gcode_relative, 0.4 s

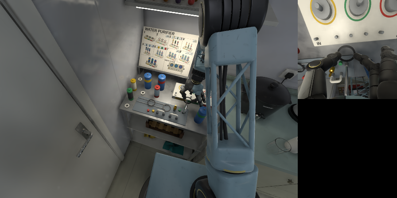R 645 90 886, 0 0 -100, -23 -97 0, 35, tips 0 -30 176, 30 106 172, 0 28 178, -30 106 172. Base. Camera 11 222 1674, 57 15 -81, 25 -97 0

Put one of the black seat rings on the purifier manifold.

G91 G1 X53.7 Y-22.7 Z25.8 A0.0 B0.1 C-14.8 S20.5
